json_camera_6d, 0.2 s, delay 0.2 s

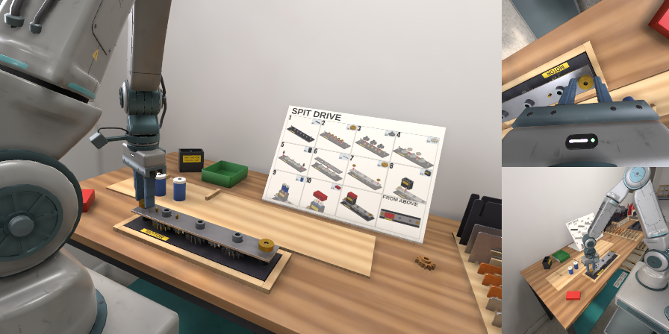R -240 71 672, -9 94 32, -70 -29 66, 35. Base. Camera 1220, 9 -94 -32
{"arm": {"position": [-0.240, 0.071, 0.672], "rotation": [-0.712, 0.169, -0.681, -0.697, -0.288, 0.657], "gripper": 0.035}, "base": [0.000, 0.000, 0.000]}

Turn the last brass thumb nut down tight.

{"arm": {"position": [-0.240, 0.071, 0.672], "rotation": [-0.696, 0.176, -0.696, -0.713, -0.285, 0.641], "gripper": 0.019}, "base": [0.000, 0.000, 0.000]}
